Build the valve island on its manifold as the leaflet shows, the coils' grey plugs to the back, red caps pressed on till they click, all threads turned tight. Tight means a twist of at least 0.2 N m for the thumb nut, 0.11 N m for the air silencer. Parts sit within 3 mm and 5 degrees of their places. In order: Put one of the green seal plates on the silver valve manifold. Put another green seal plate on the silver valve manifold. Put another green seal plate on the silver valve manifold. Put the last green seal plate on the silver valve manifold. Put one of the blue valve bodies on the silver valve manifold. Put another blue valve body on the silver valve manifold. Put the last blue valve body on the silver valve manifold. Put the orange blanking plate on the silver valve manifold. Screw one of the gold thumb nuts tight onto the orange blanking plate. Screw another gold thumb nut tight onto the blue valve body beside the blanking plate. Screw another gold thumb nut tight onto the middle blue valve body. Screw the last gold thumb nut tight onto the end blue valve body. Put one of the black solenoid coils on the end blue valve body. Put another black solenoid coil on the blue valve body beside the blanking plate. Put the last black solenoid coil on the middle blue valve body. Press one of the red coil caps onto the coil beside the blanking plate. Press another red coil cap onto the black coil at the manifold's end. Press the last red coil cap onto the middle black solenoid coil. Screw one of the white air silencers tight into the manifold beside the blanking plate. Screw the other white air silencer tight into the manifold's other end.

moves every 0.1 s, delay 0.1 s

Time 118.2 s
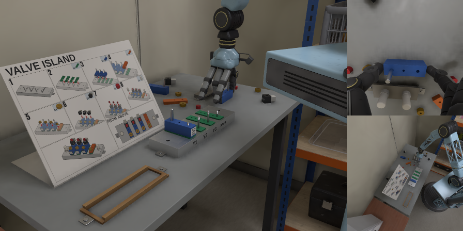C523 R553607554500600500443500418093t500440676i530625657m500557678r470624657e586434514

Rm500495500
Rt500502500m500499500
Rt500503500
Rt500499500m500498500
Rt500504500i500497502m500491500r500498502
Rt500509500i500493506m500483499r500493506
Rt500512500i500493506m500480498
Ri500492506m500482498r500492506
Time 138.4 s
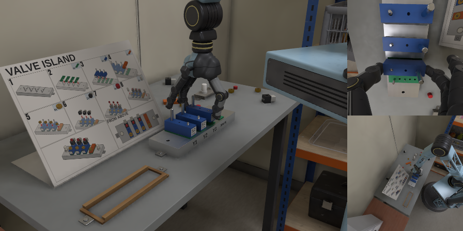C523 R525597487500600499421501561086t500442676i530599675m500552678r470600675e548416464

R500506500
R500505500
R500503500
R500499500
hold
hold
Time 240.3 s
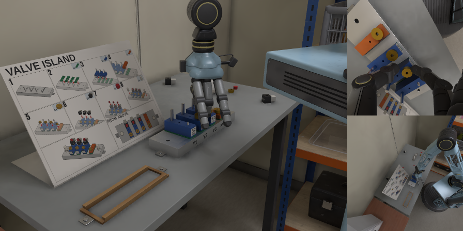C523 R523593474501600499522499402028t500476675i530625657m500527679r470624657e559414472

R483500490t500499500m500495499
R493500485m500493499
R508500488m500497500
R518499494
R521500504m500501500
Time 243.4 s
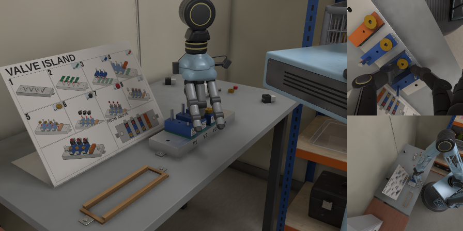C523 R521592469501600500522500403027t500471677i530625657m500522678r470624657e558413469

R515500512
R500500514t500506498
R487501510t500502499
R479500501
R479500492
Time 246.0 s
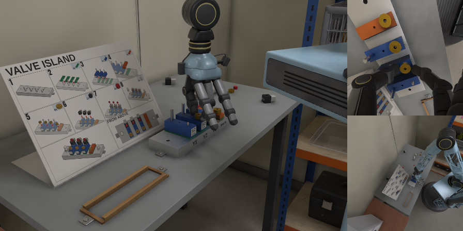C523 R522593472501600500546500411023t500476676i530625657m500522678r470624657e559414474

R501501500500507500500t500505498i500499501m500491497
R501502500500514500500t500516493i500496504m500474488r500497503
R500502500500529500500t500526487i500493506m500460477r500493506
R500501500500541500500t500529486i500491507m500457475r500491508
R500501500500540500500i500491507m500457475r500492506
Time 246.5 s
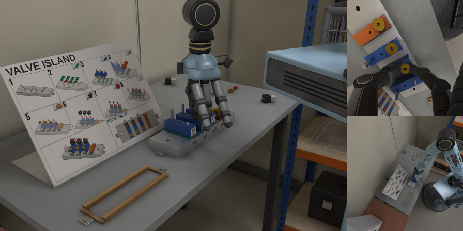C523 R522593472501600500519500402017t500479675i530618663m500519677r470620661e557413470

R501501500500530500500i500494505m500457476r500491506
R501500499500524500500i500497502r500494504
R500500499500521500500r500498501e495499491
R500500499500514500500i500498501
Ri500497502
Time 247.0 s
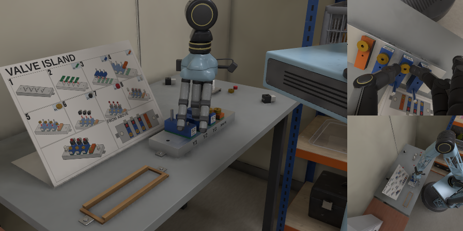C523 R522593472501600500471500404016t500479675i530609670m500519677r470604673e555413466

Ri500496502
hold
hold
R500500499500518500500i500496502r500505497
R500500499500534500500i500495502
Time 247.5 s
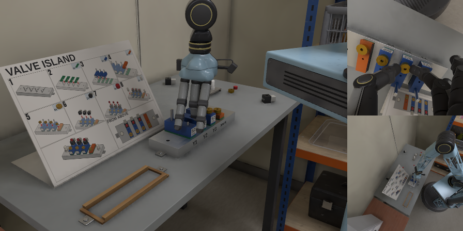C523 R522593472501600500462500408016t500479675i530603672m500519677r470603673e554413465

R500500499500537500500
R500500499500529500500i500495502
R500500499500524500500i500495502m500458476
R500500499500521500500
R500500499500514500500
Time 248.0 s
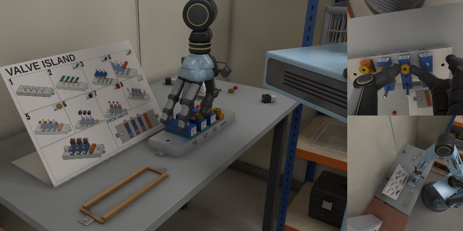C523 R522593472501600500422501438016t500479675i530595676m500519677r470607671e552413461

hold
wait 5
R500500499500501500500
R500500500500500500500
hold
hold
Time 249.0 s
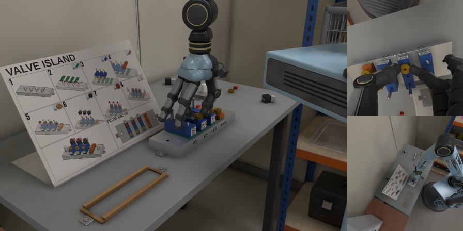C523 R522593472501600500419501441016t500479675i530595676m500519677r470607671e552413461

hold
Rt500526488m500461479
R500500499t500512496m500481493
Rt500499500m500499500
R500500499500500500500m500501500
R500501500500499500500
R500500500500498500500t500500499
R500498500500493500500t500499500m500501500
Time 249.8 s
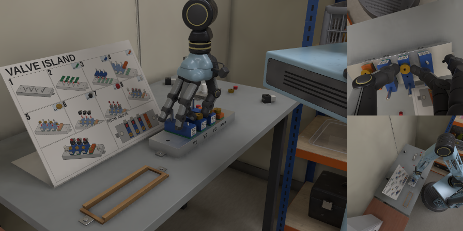C523 R522593472501600500420501440021t500477675i530595676m500521678r470607671e552413461

R500497500500486500500
R500497500500474500500
R500498500500465500500t500500499
R500499500500459500500
R500500500500458500500
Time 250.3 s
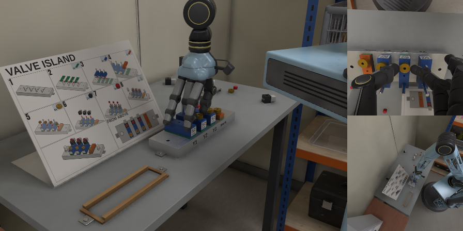C523 R522592471501600500449501414023t500475675i530595676m500522678r470607671e555412464

R500501500499458500500t500501500
R500500500499458500500i500502499r500501499
R500500501500458500500i500504498r500502499
R501500500500460500500t500499501i500530481m500501500r500518486
R500502500500468500500i500524486
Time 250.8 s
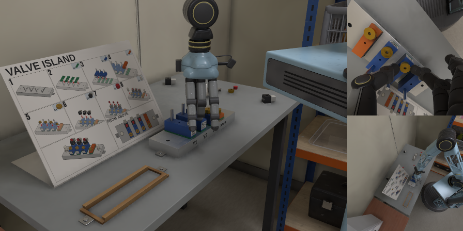C523 R522592471501600500521500402023t500476675i530598674m500522678r470608671e559413473

R500503501500479500500t500499501i500519487
R500502500500490500500i500507494
hold
hold
Ri500502498
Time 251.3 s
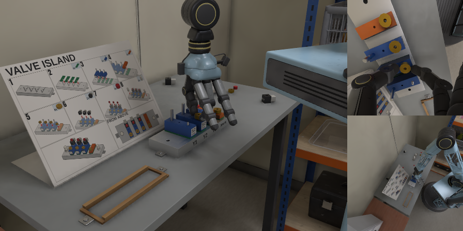C523 R522593471501600500546500411025t500475676i530623658m500523678r470625657e560414475

hold
Rt500503500m500497500
Rt500505500m500496500
R501500500500501500500m500496500
Rt500501500m500499500
R501501500499504500500t500511496i500500499m500482493r500498502
R500502500499509500500t500522490i500497503m500466483r500494505
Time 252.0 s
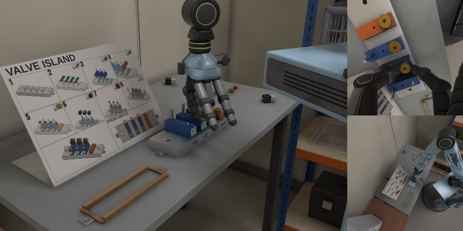C523 R522593471501600500545500411021t500477676i530622659m500522678r470625657e560414475

R500502500500521500500t500530485i500493505m500457475r500492507
R500501500500536500500i500493506r500492506
R501501500500541500500i500492506m500456475r500492506
R503501500500535500500i500492505m500458477r500492506
R504501500500527500500i500493505m500459477r500492505
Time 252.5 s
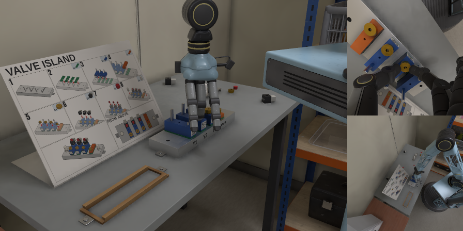C523 R521593472500600500500500400016t500479675i530612667m500519677r470614666e557413470

R503501500500524499500i500494504r500492505
R502501500500519499500i500494503r500493504
Ri500498501r500493504
R502501499500504500500i500498501r500493504
Ri500496502
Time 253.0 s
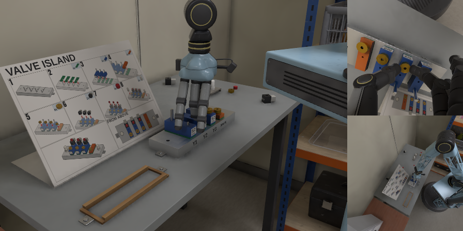C523 R522593472501600500471500404016t500479675i530604672m500519677r470602673e555413467

Ri500496502r500496502
hold
Ri500497501
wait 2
Ri500497501r500498500
Rt500523490m500465483r500499500
Rt500509497i500499500m500486495
R501500499t500499500i500502499m500499500r500502500
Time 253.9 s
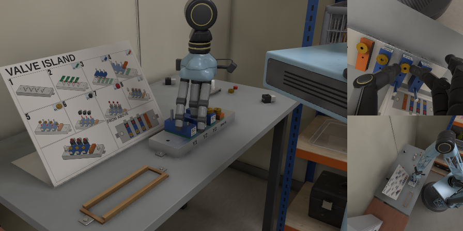C523 R522593472501600500471500404017t500479675i530595676m500519677r470596676e555413467

R501499499m500500499
R501498500m500500499
R501491501t500500499i500501500m500500499e509493497
R502483504m500501500e518488498
R507479517500499500500t500495500i500503499m500505500r500503498e527487507
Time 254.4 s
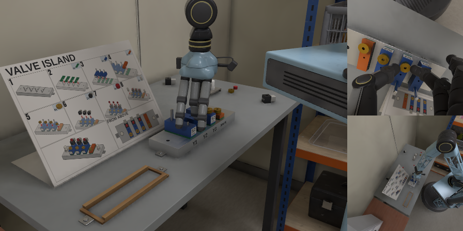C523 R522590472501600500470500405020t500477675i530598675m500521677r470598676e559411466

R514483533500497500500t500494501i500514492m500506501r500513492e531491519
R518492546499496500500t500494501i500516490m500506501r500515491e530498528
R521500551499495500500t500496501i500519487r500516490e526504532
R522505553500495500500t500497501i500514489r500513490e523508533
R522506552501495500500i500510492r500510492
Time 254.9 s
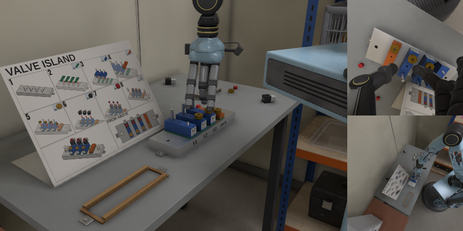C523 R531586493501600499477499403033t500471676i530619662m500528678r470617664e573410479

R521506552501495500500r500508493
R521507552501496500500i500503498
R521507552500496500500
R521507551500495500500
R521507552501495500500
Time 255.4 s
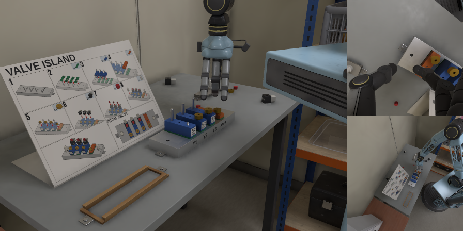C523 R541589519500600499486499401035t500470676i530625657m500528678r470624657e586416495

R521507552501495500500
R521507552501495500500
R522507551501495500500
R521507552501496500500
R520506551501496501500
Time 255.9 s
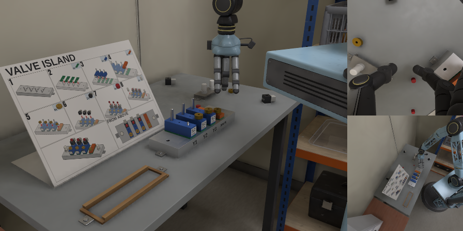C523 R552593545501600499494499400035t500470676i530625657m500528678r470625657e598424509

R521507551500495501500
R522507551501495500500
R520509549501495500500
R518510545501496500500
R514513533501497500500
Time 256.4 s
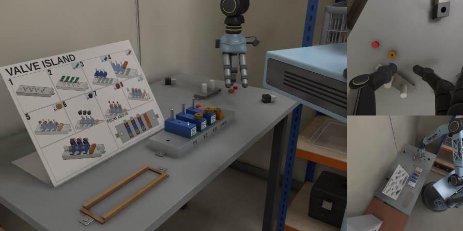C523 R562597569500600499503499400035t500470676i530625657m500528678r470625657e611435521

R508514520
R502510508501499500500
hold
hold
hold
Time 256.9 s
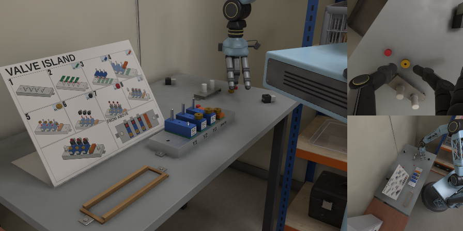C523 R564601575500600500505500400035t500470676i530625657m500528678r470625657e612440524

hold
R499505499
R498511499
R498515499
R499514500
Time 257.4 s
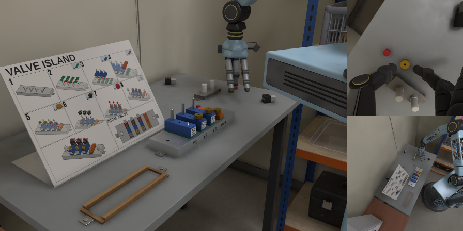C523 R563605575500600500505500400035t500470676i530625657m500528678r470625657e611442525

R500512499
R499510499t500502500m500499501
R499507500t500505500m500496501
R500505500t500505500m500495500
Rt500505500m500494500
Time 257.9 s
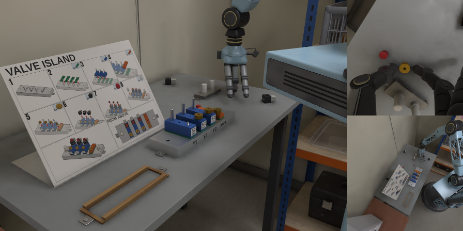C523 R563609574500600500505500400029t500473676i530625657m500526678r470625657e610445527

Rt500505500m500494500
Rt500505500m500495500
Rt500505500m500494500
R500502500t500501500m500499500
Rt500503499m500494498r500499501
Rt500506497i500496503m500490496r500493506
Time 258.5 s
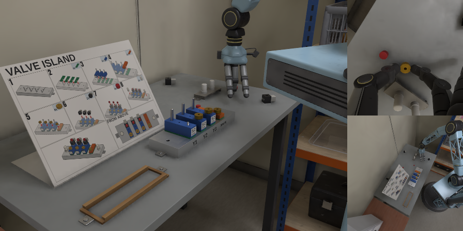C523 R563609575500600500505500400021t500477676i530625657m500522679r470625657e610445527

Rt500508497i500491507m500487495
Rr500492506
Ri500492506r500492506
Ri500492506r500492506
Ri500492505r500492505
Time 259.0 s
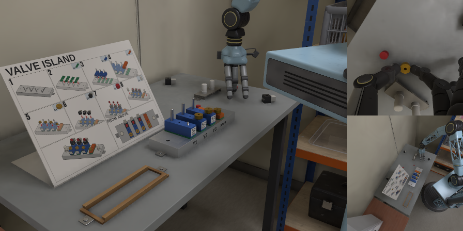C523 R563609575500600500505500400019t500478676i530614665m500520678r470614665e609445527

Ri500492505r500492505
Ri500492505r500492505
Ri500492505r500492505
R500496499i500492505r500492504
R500486498
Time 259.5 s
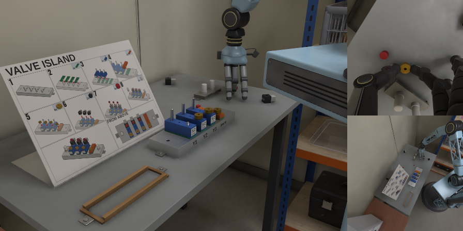C523 R563609575500600500505501400019t500478676i530602673m500520678r470602673e610445527

R497473491500499500500
R492463480500497500500i500499500r500496501
R485463467499495500500e495466474
R481468458499493500500e490467473
R478476451499492500500i500498501e487471474
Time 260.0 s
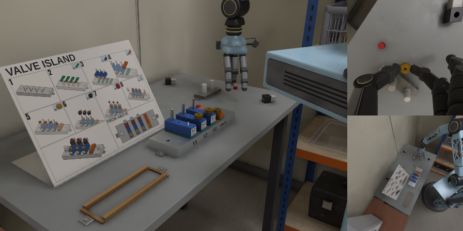C523 R559595565500600500509500400019t500478676i530598675m500520678r470594676e608431517

R478481448500492500500e487475475
R477485447499492499500
R477488446499492499500
R476491446499491500500
R476493445499491500500
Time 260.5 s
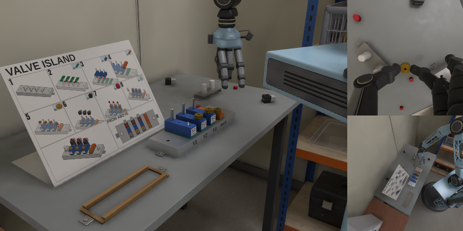C523 R548587539500600501523500403019t500478676i530596676m500520678r470594676e600419504

R476493446499492500500
R476494446499492500500
R476494446499492500500
R476494445499492500500
R476493445500492500500
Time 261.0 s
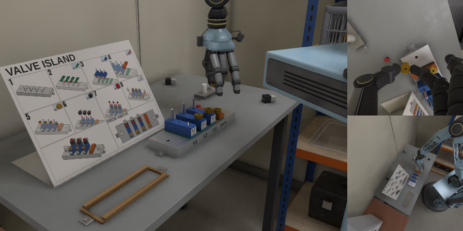C523 R536583512500600500537500407019t500478676i530596676m500520678r470594676e589413493

R477493445499491500500
R477494445499491500500
R476495446499492500500
R476496445499492500500
R476498445499492500500
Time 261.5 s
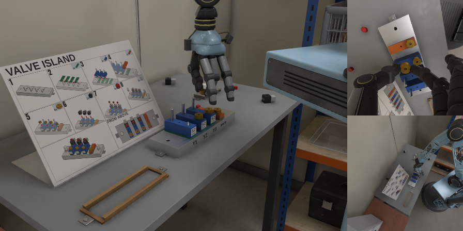C523 R524580485500600500550500413019t500478676i530596676m500520678r470594676e578409481

R478505448499492500500
R479514451500492500500
R483520462500494500500e462511485
R490522478499496500500e467513491
R497517492e479510498
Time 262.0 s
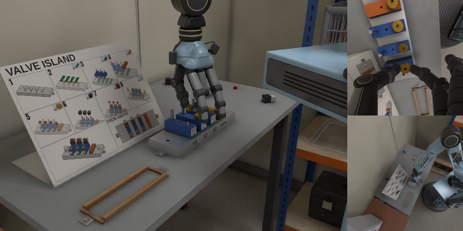C523 R514586462501600500560500420019t500478676i530596676m500520678r470594676e561413473

R500509499e491505500
Re498502500
hold
hold
hold
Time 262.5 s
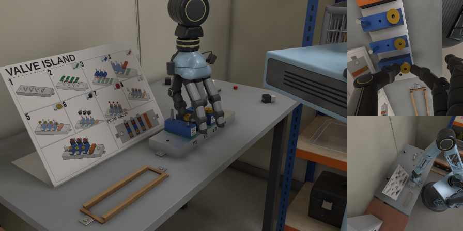C523 R514589461501600499561499421019t500478676i530596676m500520678r470594676e559414473

hold
R500501500
R500502501
R500504501
R501505501501500500500
R501505500
R500504499
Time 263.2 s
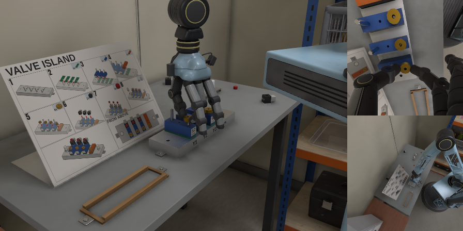C523 R514591461501600500561499421019t500478676i530596676m500520678r470594676e556415472

R500503500
R500503501
R500502500
R500499500
hold
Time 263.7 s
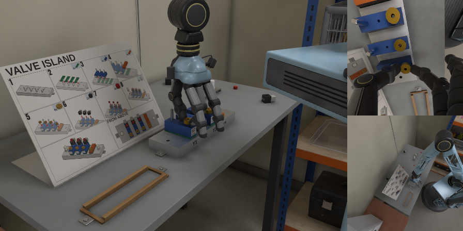C523 R514592461501600500561500421019t500478675i530596676m500521678r470594676e555415472

hold
hold
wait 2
R500499500500512500500t500504499m500494499
R500499500500524500500t500501500m500499500
R500499500500531501500t500499500m500501500
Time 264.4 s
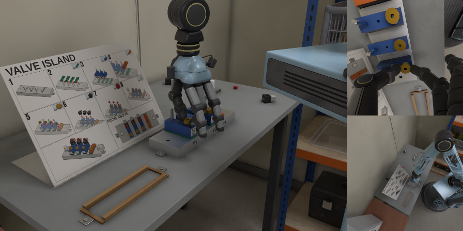C523 R514592461501600500553499415019t500478676i530596676m500521678r470594676e555415470

R500500501500529501500
R502501506500519500500t500499499m500501499
R502502509t500499500i500502499r500502499
R494502505i500504498r500504498
R486501496500500500500t500499500m500496499
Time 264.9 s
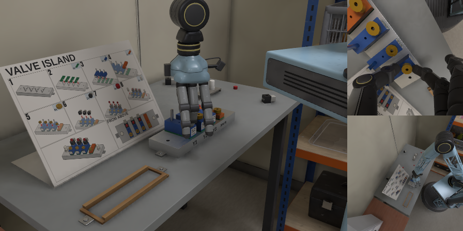C523 R514592463501600500522499402027t500477676i530596676m500528679r470595675e554415468

R487500489m500493499
R497500486m500493499r500501500
R512499489t500499500i500511494m500498500r500511495
R520499497i500516490m500501500r500518490
R522500506i500515490r500517490
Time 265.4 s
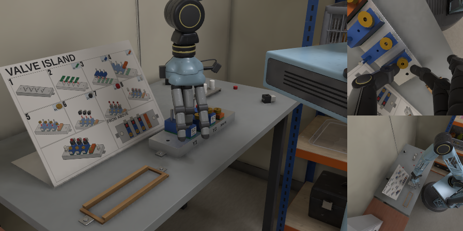C523 R512592458500600500522500402026t500472676i530605672m500521678r470604672e552414465

R518501511t500505499i500510493r500510493
R503500513t500506499
R489500511i500504497r500503497
R481500503t500501500i500504496r500505496
R478500494i500504496r500505496
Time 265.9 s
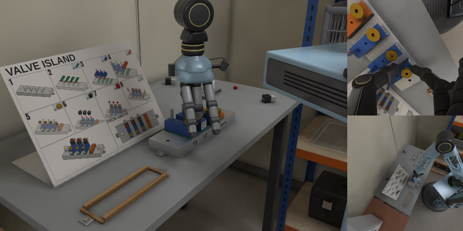C523 R515592463501600499522499402027t500476676i530619662m500526678r470618662e554415469

R485500488t500499500m500495499
R497500486m500494499
R512499490i500502499m500498500r500502498
R520499497i500502499r500502498
R521500506i500501499m500501500
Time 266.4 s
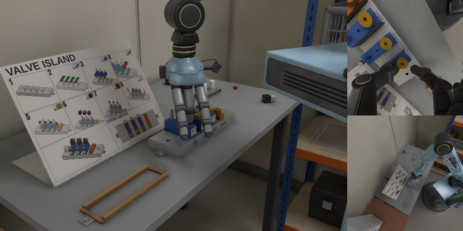C523 R513592458500600500522500402027t500472677i530624658m500522678r470623659e553414465

R518500511t500505499
R503500513t500506498i500501499
R489500512t500503499i500505496
R480501503t500501500i500505496r500501500
R478500494
